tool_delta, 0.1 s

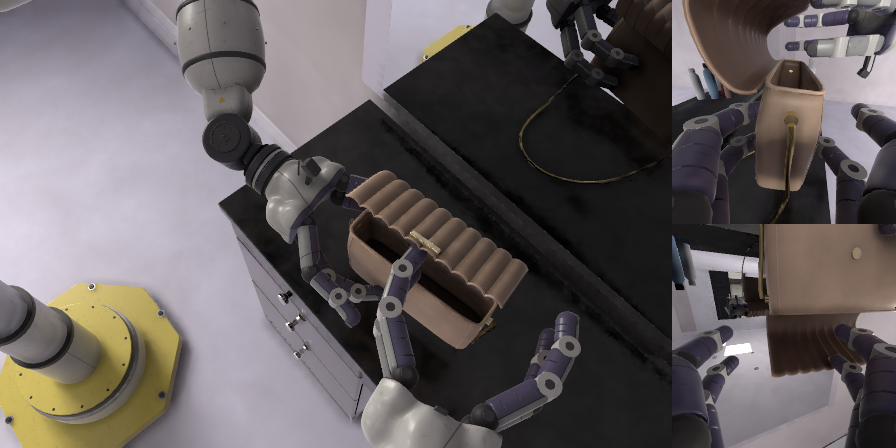R 189 665 229, 47 6 88, -89 2 47, 169, tips 29 -98 235, 29 97 235, -29 98 235, -29 -97 235. L 96 810 346, 79 14 -59, -60 0 -80, 133, tips 29 121 227, 29 -37 232, -29 -47 232, -29 46 235. Camera 1018, 0 89 46, 100 0 0

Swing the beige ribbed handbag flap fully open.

R493497510501500500501t500499500i500500500m500500500r500500500 L502500499500501500485i499521493m500529492r500453484
